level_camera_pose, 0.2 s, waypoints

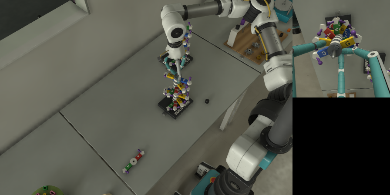R 91 924 733, 8 100 3, -15 -2 99, 28, tips 0 -48 199, 6 4 199, -6 4 200. Base. Camera 1936, -5 84 55, 100 6 0
R523731433508600503485498599028t500500500i500500500m500500500 B500500500

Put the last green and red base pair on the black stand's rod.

R523731433508600503485498599026i499500500m501500500
